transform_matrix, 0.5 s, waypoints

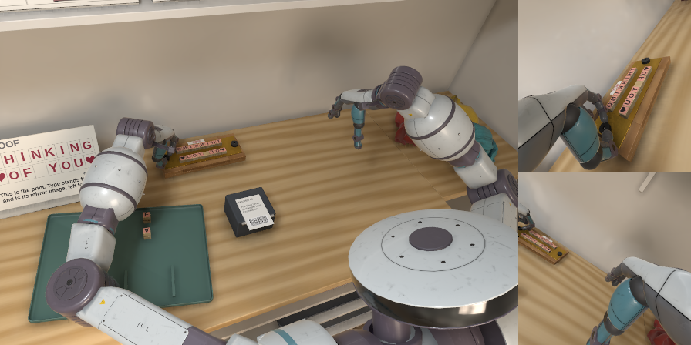R 720 -282 245, 0 0 -100, 100 0 0, 119, tips 21 -14 152, 30 130 154, 6 130 155. L 958 217 29, 6 -4 -100, -83 56 -7, 9, tips 31 -36 133, 35 -76 136, 8 -56 78. Base. Camera -13 418 1018, 60 -35 -72, -39 -91 12
right matrix: 0.000 1.000 0.000 0.720 1.000 0.000 0.000 -0.282 0.000 0.000 -1.000 0.245; gripper: 0.119; thumb: 0.021 -0.014 0.152; index: 0.030 0.130 0.154; middle: 0.006 0.130 0.155
left matrix: -0.561 -0.826 0.057 0.958 -0.828 0.559 -0.044 0.217 0.004 -0.072 -0.997 0.029; gripper: 0.009; thumb: 0.031 -0.036 0.133; index: 0.035 -0.076 0.136; middle: 0.008 -0.056 0.078
base: 0.000 0.000 0.000

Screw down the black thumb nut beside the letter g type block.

right matrix: 0.000 1.000 -0.001 0.720 1.000 0.000 0.000 -0.282 0.000 -0.001 -1.000 0.245
left matrix: -0.561 -0.826 0.054 0.957 -0.827 0.560 -0.042 0.219 0.004 -0.068 -0.998 0.027; gripper: 0.023; thumb: 0.026 -0.029 0.134; index: 0.027 -0.089 0.135; middle: 0.008 -0.056 0.086
base: 0.000 0.000 -0.001
